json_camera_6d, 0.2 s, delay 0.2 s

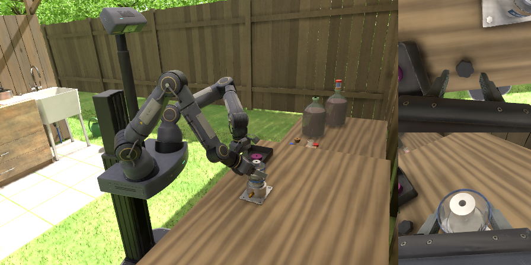R 250 161 1146, 81 37 46, 35 33 -88, 75. L 202 151 1318, 8 92 37, -71 32 -63, 56. Base. Camera 1560, -8 -92 -37
{"right": {"position": [0.250, 0.161, 1.146], "rotation": [0.475, -0.870, -0.132, 0.353, 0.326, -0.877], "gripper": 0.075}, "left": {"position": [0.202, 0.151, 1.318], "rotation": [0.697, 0.213, -0.685, -0.712, 0.317, -0.626], "gripper": 0.056}, "base": [0.000, 0.000, 0.000]}

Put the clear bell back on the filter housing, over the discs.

{"right": {"position": [0.250, 0.167, 1.147], "rotation": [0.475, -0.870, -0.132, 0.352, 0.325, -0.877], "gripper": 0.070}, "left": {"position": [0.201, 0.151, 1.318], "rotation": [0.697, 0.213, -0.685, -0.712, 0.317, -0.626], "gripper": 0.056}, "base": [0.000, 0.000, 0.000]}
